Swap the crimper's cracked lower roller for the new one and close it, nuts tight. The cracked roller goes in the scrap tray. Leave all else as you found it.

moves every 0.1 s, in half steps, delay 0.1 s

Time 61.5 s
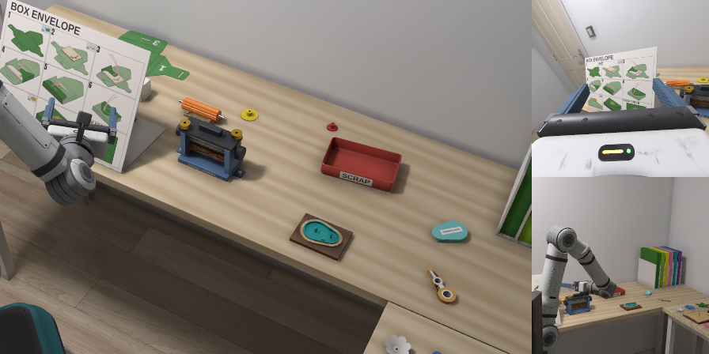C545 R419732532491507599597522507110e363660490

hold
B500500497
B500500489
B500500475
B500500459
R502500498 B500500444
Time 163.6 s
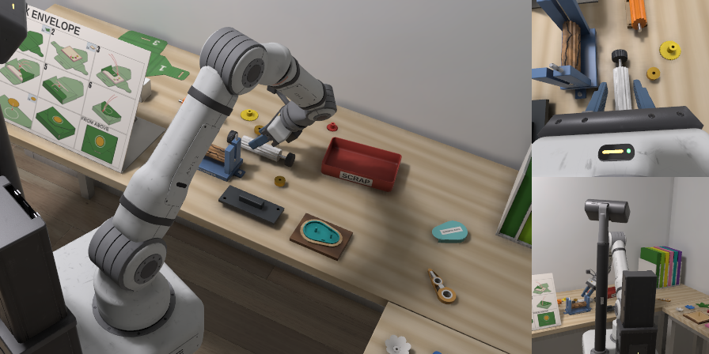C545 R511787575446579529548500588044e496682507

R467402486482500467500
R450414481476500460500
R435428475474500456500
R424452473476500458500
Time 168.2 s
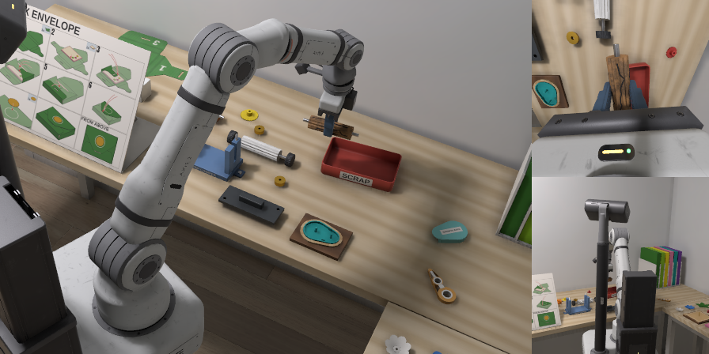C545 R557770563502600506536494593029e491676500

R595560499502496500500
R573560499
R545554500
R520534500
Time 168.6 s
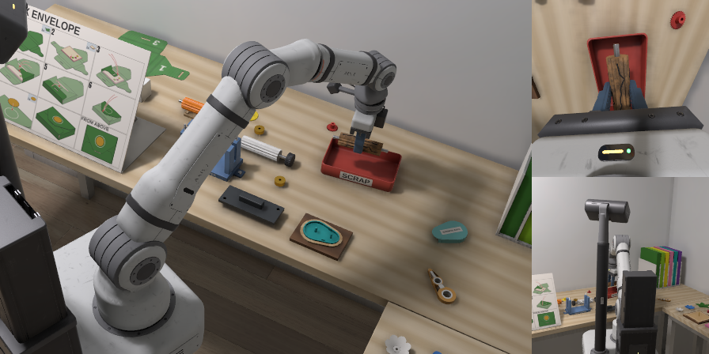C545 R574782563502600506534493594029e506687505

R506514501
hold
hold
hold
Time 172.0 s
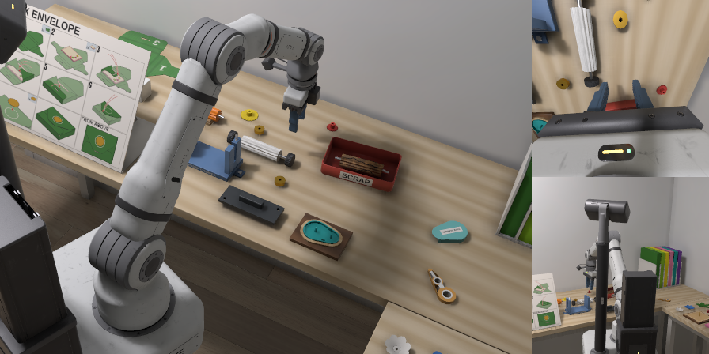C545 R533781582502600504539496592041e487680511

R397502547496506503500
R395502547496506503500
R395504547498506500500
R397506547498506500500
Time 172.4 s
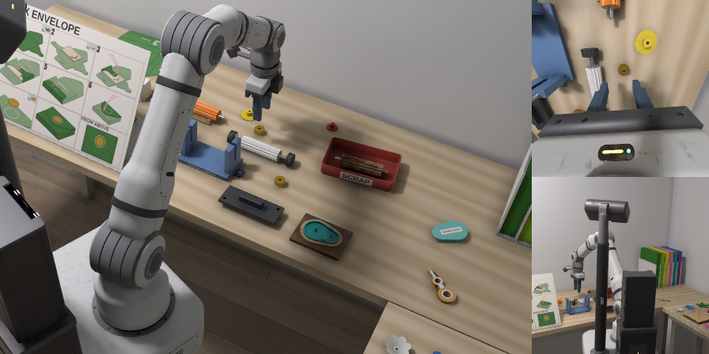C545 R512781592501600502544498590041e478679516

R396506545498504502500
R397508547498504502500
R400508544
R406510541
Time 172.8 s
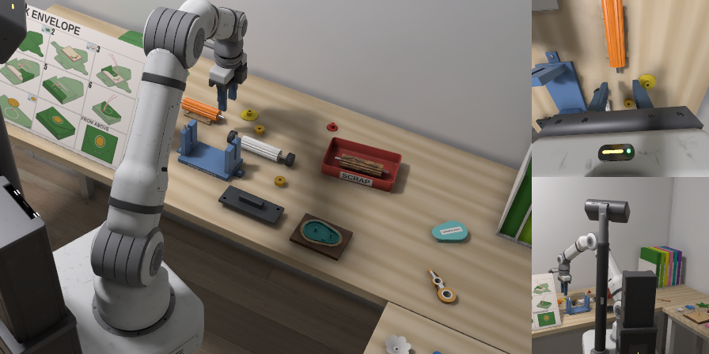C545 R490783601501600500547499588041e469681521

R427508534500502502500
R449506523
R475504511
hold
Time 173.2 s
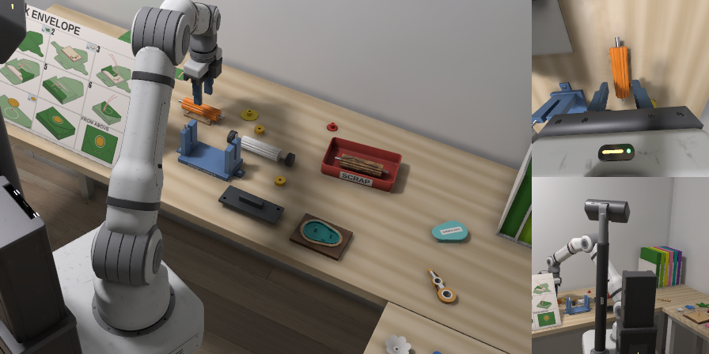C545 R477784608500600500547500588041e462684526

R500500500
hold
R500502500500500500503
R500514500
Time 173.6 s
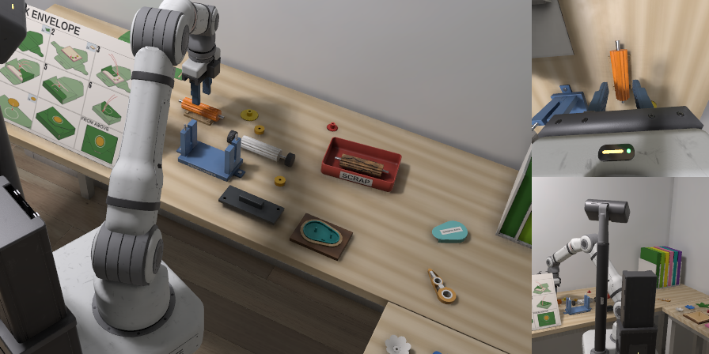C545 R476785608500600500547500588041e462684526

R500528502
R499542504
R500546502
R500540500
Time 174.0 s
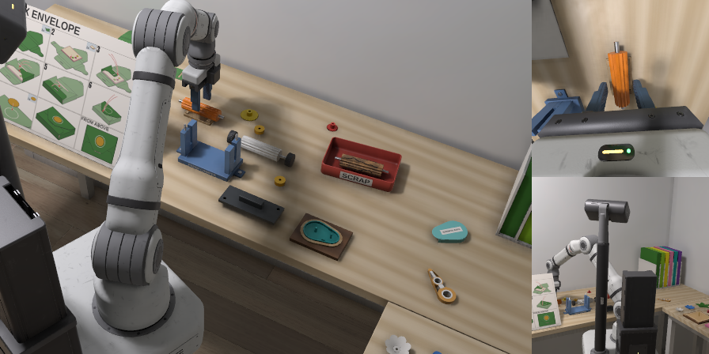C545 R476791608500600500547500588044e462686528

R500528500
R500516500
hold
hold
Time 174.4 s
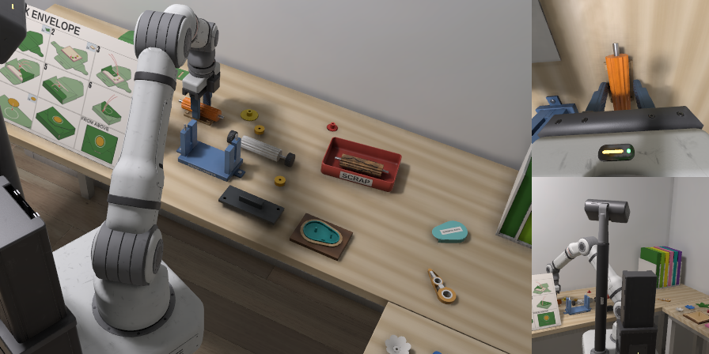C545 R476796608500600500547500588044e462688531

hold
R500498498500500500474
hold
hold
hold
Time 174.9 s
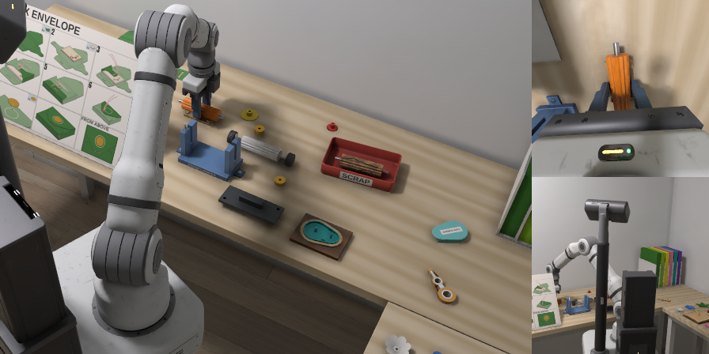C545 R476796608500600500547500588034e462688531

hold
hold
R500490500
R500470500
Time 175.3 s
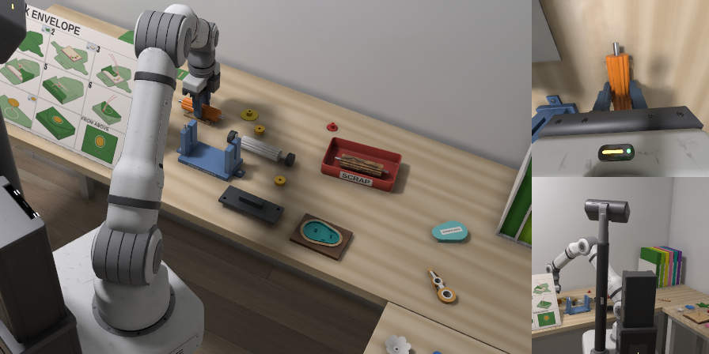C545 R476796608500600500547500588029e462688531

R502448489
R503434473
R509432450
R514436428
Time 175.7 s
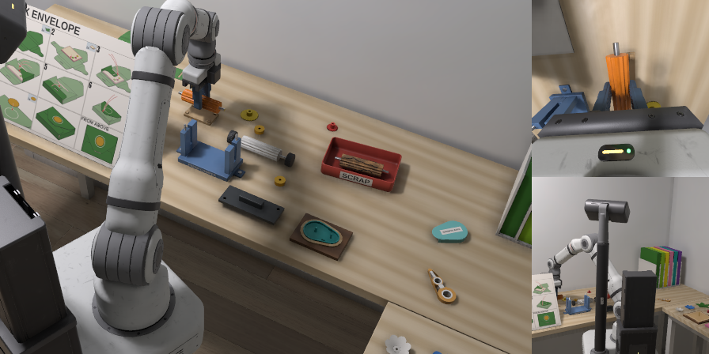C545 R477786605500600501547500588029e462683526

R515444412
R515452404
R517462401
R518468399
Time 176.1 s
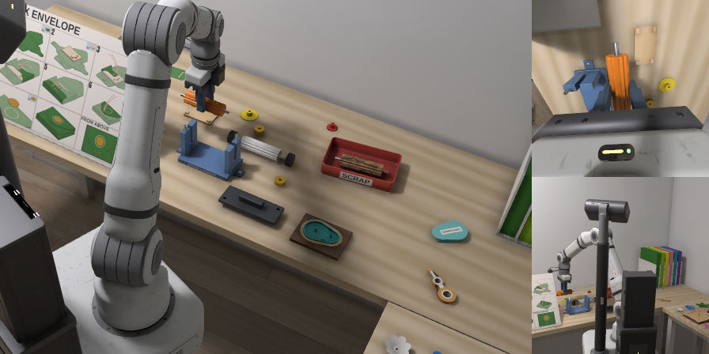C545 R480775586500600501547499588029e461672510

R517480403
R515492412
R511506435
R505518462
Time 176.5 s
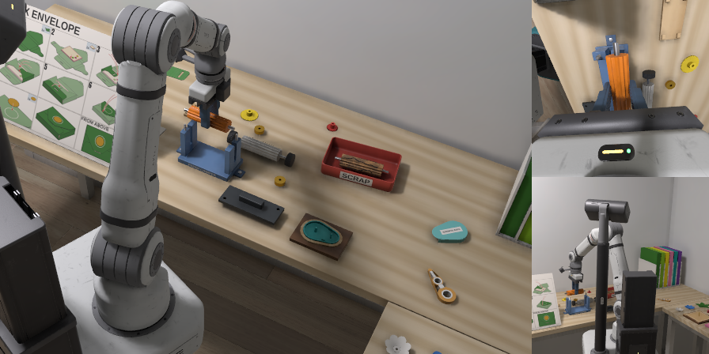C545 R483772567500600501547499588029e460664494

R503520485
R501512496
hold
hold
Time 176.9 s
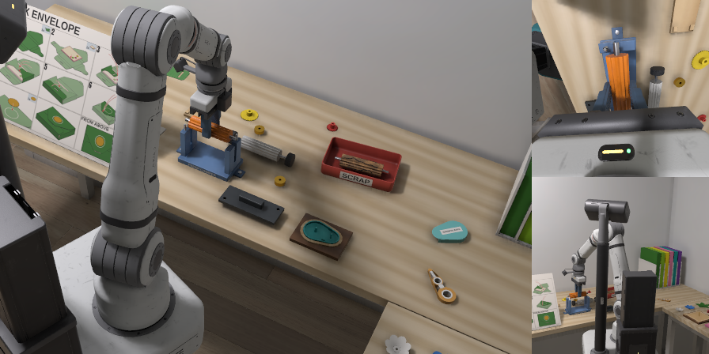C545 R484775564500600500547500588029e460663492

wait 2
R502500502
R502502502
R500506500
R500510498
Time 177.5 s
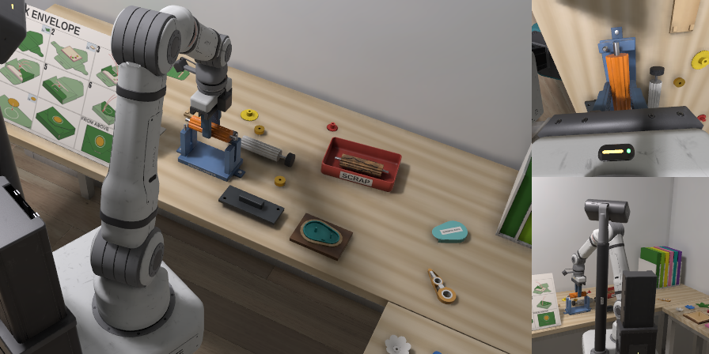C545 R484775564500600500547500588029e461663492

R500512500
R500510500
R500510500
R500510500
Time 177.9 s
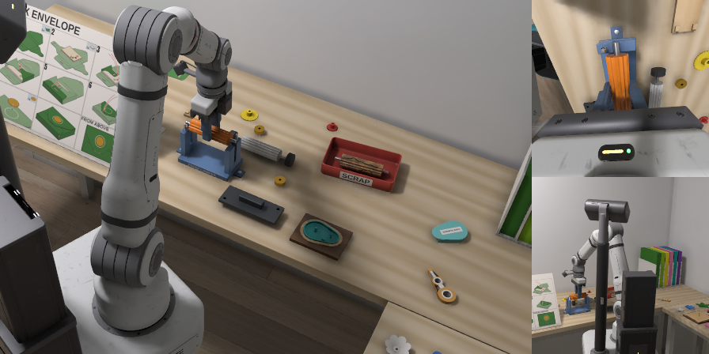C545 R484777564500600500547500588029e461664493

R500512500
R500510500
R500510500
R500510500
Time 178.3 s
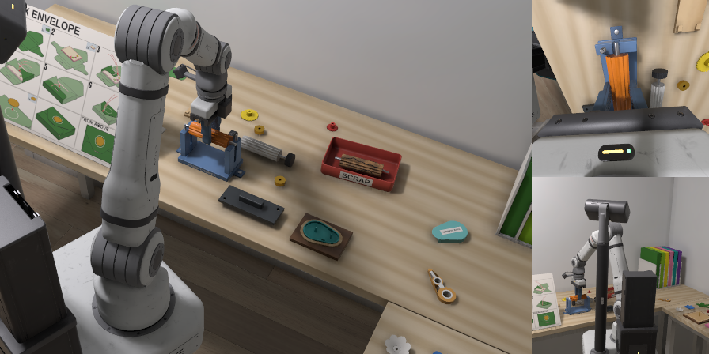C545 R484780564500600500547500588029e461664495

R500512500
R500512500
R500512500
R500510500
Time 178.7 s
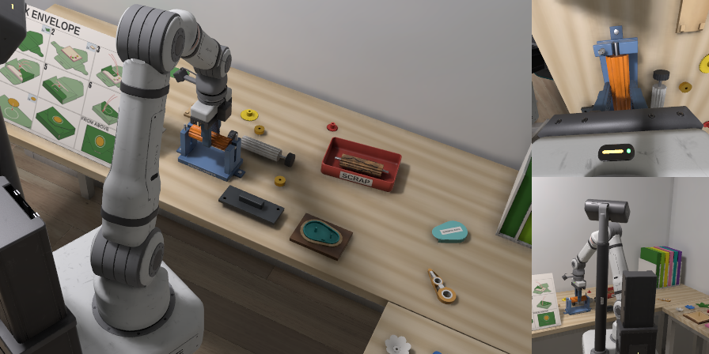C545 R484782564500600500547500588029e462665496

R500510500
R500510500
R500512500
R500512500
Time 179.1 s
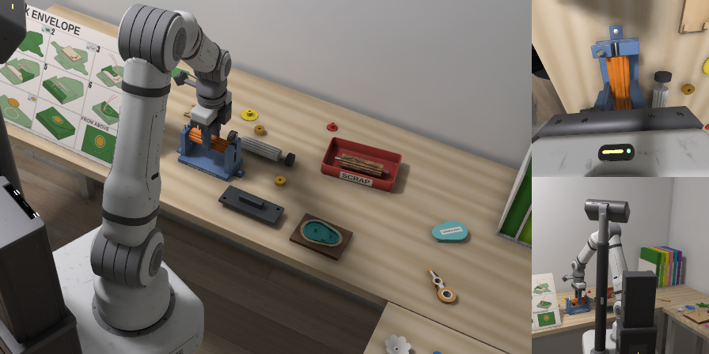C545 R484785564500600500547500588029e462665498

R500512500
R500510500
R500510500
R500510500
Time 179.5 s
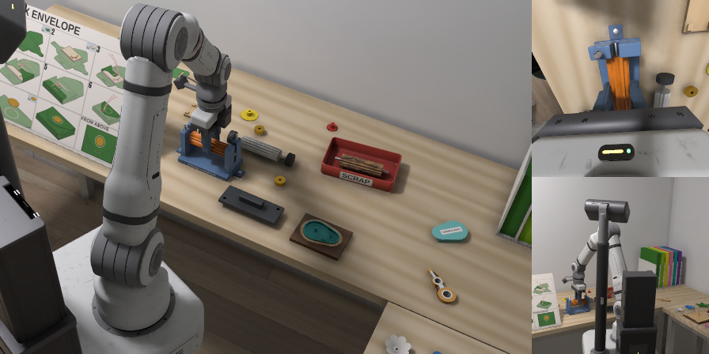C545 R484787564500600500547500588029e463666499

R500510500
R500512500
R500512500
R500512500
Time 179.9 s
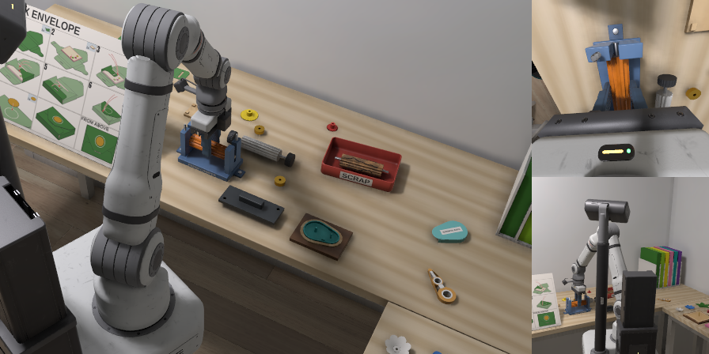C545 R484790564500600500547500588029e463667501

R500510498
R500508498
hold
R500502500
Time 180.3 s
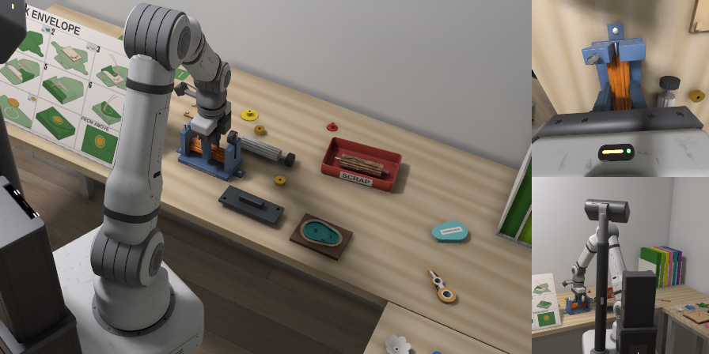C545 R484792564500600500547500588029e464668502

hold
hold
R500500500
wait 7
R500500500500500500517
hold
hold
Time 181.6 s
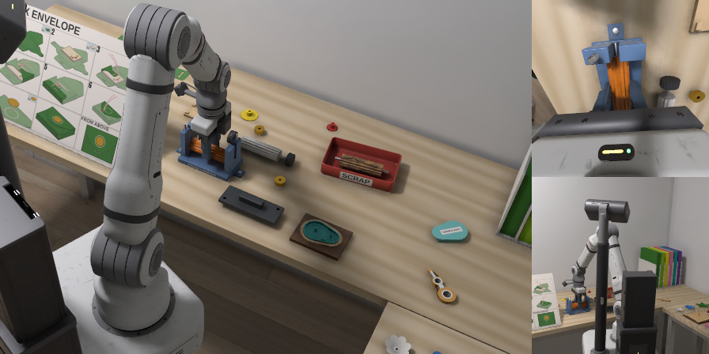C545 R484792564500600500547500588033e464668502

hold
hold
hold
R500494500
R500480500
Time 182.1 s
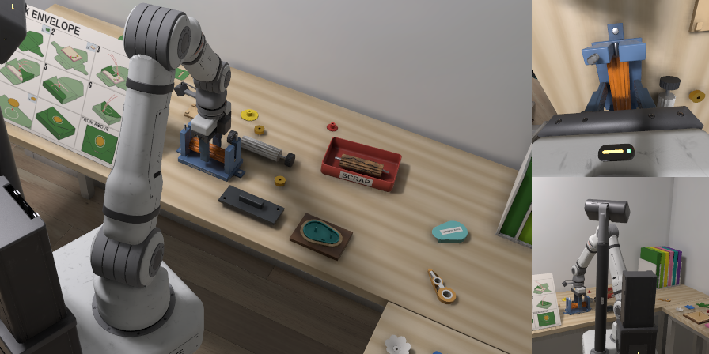C545 R484792564500600500547500588046e464668502

R500458500
R500432500
R502412500
R507406503503500506500
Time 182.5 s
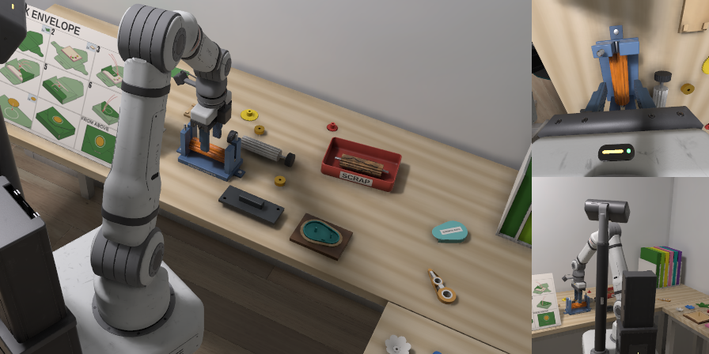C545 R484782564500600500547500588046e462665497

R518414507506500513500
R535434514509498519500
R550458519513498526500
R565486525519500535500
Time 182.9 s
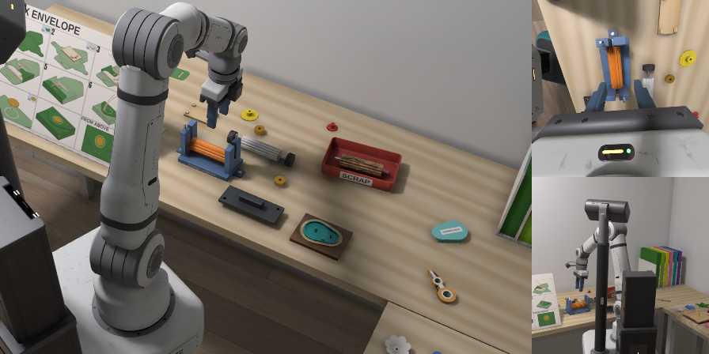C545 R489766566490599506547500588046e462662489

R579508531522500543500
R581532530525500546500
R572552528527500546500
R557570522524500540500
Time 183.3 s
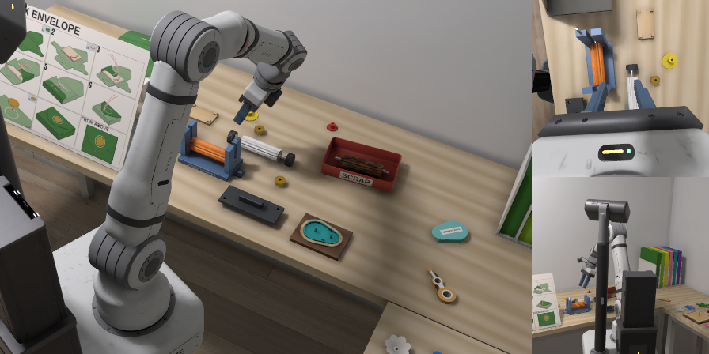C545 R504769572460590520547501588046e476668495

R542578517518500531500
R522574510511500518500
R509556503506500509500
R500530500
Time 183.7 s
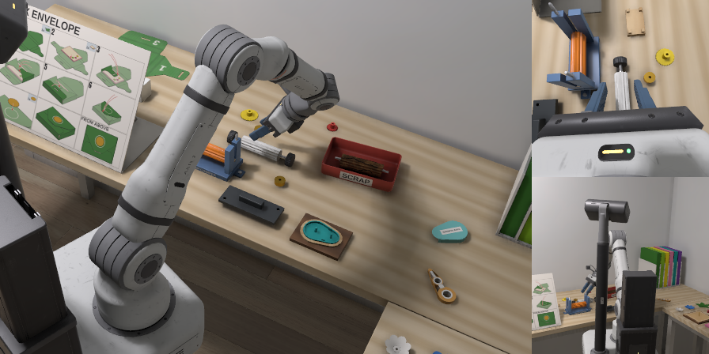C545 R512784575444577530547500588046e494680505

R500510500
hold
hold
hold
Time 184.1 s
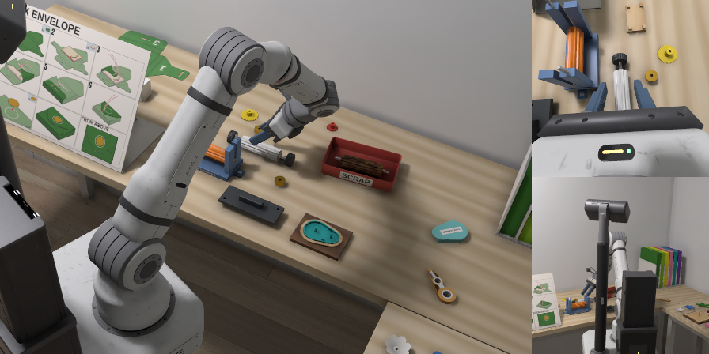C545 R512786575443577530547500589046e496682506

R500502500
R500514500
R500528500500502500500
R500540500
R502544500
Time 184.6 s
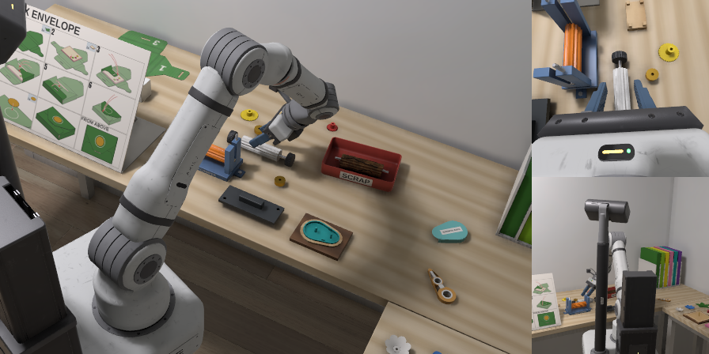C545 R512789575443577530547500588046e496683507

R502538500
R500528500
R500514500
hold
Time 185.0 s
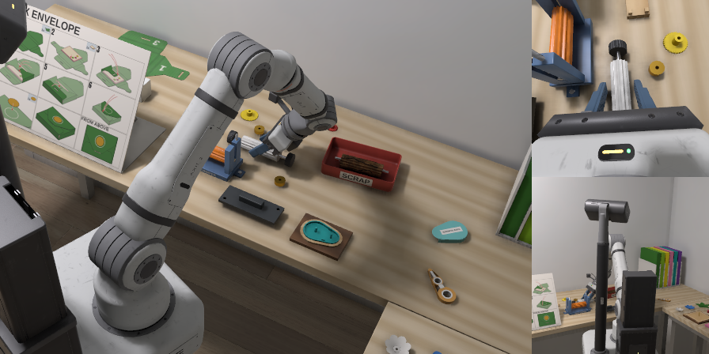C545 R512797575443577530547500588046e499686510

R500500500
hold
R498500500500500500472
hold
hold
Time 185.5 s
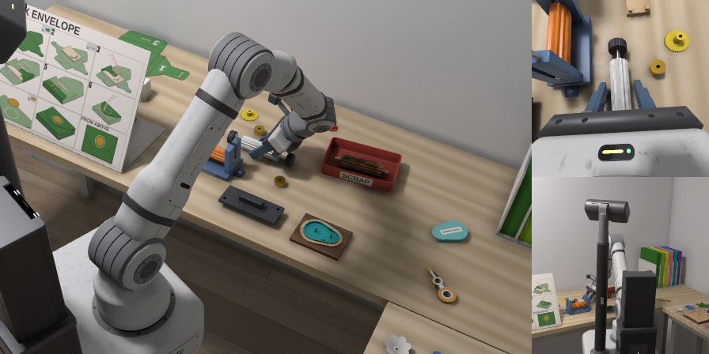C545 R512797575444577530547500588046e499687510

hold
hold
hold
R500496500
R500478500
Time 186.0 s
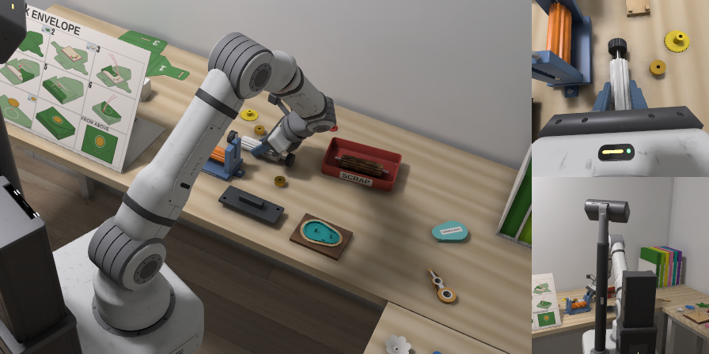C545 R512797575444577530547500588029e499687510

R500454498
R495426497
R489408496
R474398492
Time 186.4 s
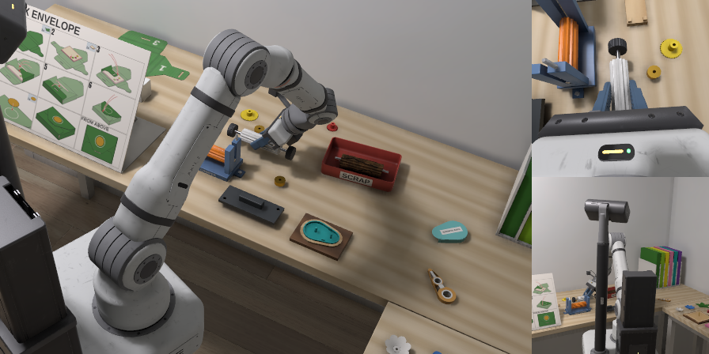C545 R512789575444577530547500588029e496683507

R459400487
R437414479
R422434475
R410462472
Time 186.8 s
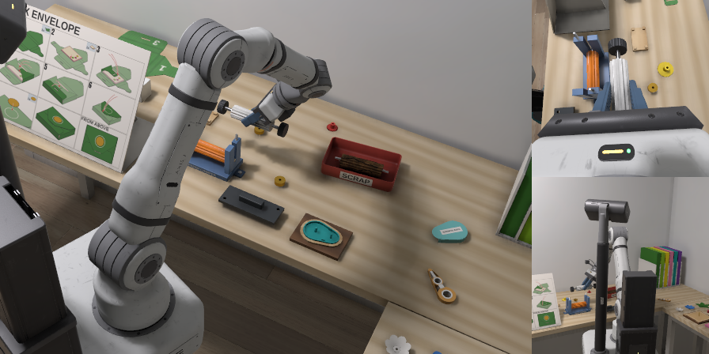C545 R504770573444577530548500588029e485672498

R410486472
R422514475
R444534482
R468542490
